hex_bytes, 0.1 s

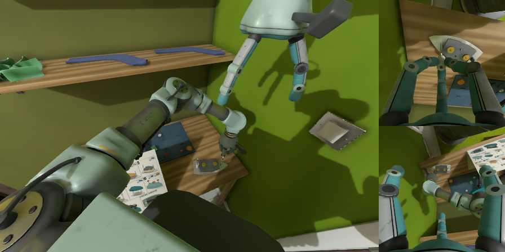R 129 127 251, 0 100 0, -91 0 42, 142, tips 0 -82 147, 71 41 147, -71 41 147. L 193 591 397, 0 100 0, -48 0 -88, 13, tips 0 14 147, 13 -7 146, -12 -7 147. Base. Camera 746, 0 70 72, 100 0 0

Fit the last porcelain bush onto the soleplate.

8008008008008008000008008008008008008008008008008007FC822800800800FF1800800800800800800800800800800800800
